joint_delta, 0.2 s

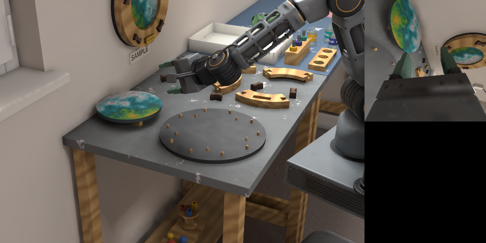R joints -53 16 112 -98 43 32, 481 345 167, 92 10 -37, 36 4 93, 64. Torso joints 374. Base. Camera -475 1318 749, 60 -64 -47, -73 -68 -1

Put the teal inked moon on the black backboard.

R525579477419494588500 B500500500
